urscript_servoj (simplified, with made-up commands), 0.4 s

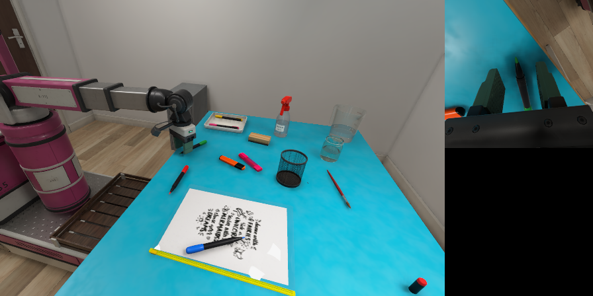R joints 1 93 102 131 0 -93 -61, 711 -14 29, -1 0 -100, -87 50 0, 44. Camera 1009 -644 453, -19 83 -53, 97 24 3
servoj([0.0182, 1.6256, 0.102, 0.131, -0.0013, -1.6314, -1.0643])
rq_move(136)

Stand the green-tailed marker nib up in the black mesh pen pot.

servoj([0.0184, 1.6091, 0.102, 0.130, -0.0006, -1.6143, -1.0646])
